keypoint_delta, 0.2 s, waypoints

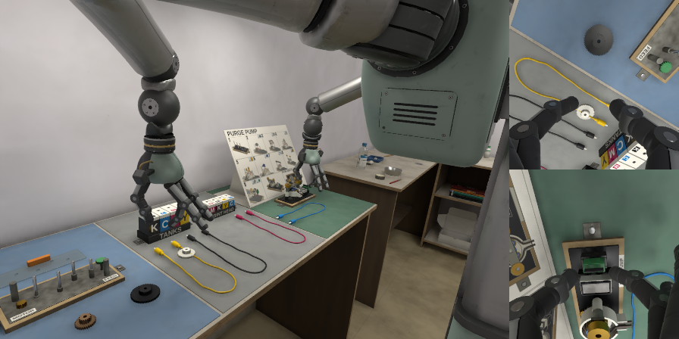R 239 367 1214, -1 100 0, 77 1 -64, 32, tips 0 -26 144, 23 87 141, 0 23 146, -23 82 144. L -179 281 596, 0 100 1, -98 0 19, 33, tips 0 26 145, 23 -103 129, 0 -25 147, -23 -101 130. Base. Camera 427, 2 26 97, 100 -7 0

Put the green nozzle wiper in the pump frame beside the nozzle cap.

R500498500496500504503500498t500499500i500511492m500502500r500512492 L500500500496500501504500499t500500500m500500500r500498498 B500500500
